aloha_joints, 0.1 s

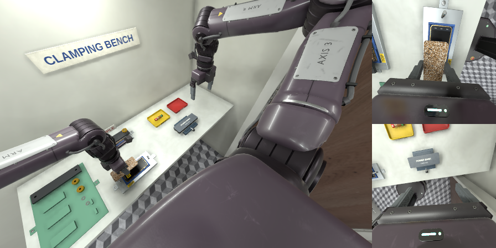R joints -18 127 8 99 -70 32 114, 440 -456 278, 0 0 -100, 0 -100 0, 110. L joints 94 13 -113 90 -68 3 -99, 460 26 78, 0 1 -100, -100 -7 0, 53. Torso joints 761. Base. Camera 112 -54 661, 46 -42 -78, -67 -74 0
[1.638, 0.233, -1.972, 1.578, -1.190, 0.060, -1.731, 0.48, -0.319, 2.219, 0.143, 1.732, -1.216, 0.562, 1.990, 1.00, 0.761, 0.000, 0.000, 0.000]

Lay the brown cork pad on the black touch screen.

[1.584, 0.146, -1.978, 1.519, -1.167, 0.031, -1.697, 0.45, -0.319, 2.221, 0.145, 1.734, -1.217, 0.562, 1.993, 1.00, 0.761, 0.000, 0.000, 0.000]
